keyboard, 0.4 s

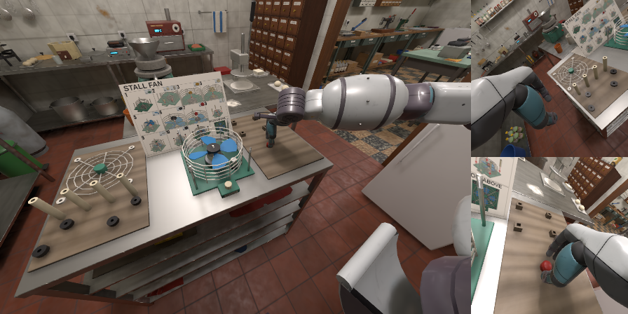R 159 449 566, 0 100 -1, 9 1 100, 40, tips 22 28 153, 30 88 155, 6 88 154. L -620 212 68, 0 100 1, 19 1 -98, 18, tips 21 -31 153, 23 -84 155, 9 -54 93. Base. Head -33 45. Camera 496, 0 70 71, 100 0 0

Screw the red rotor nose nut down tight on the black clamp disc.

R> a1 f14 x4 thumb 0 3 0 index 0 -3 0 middle 0 -2 -1
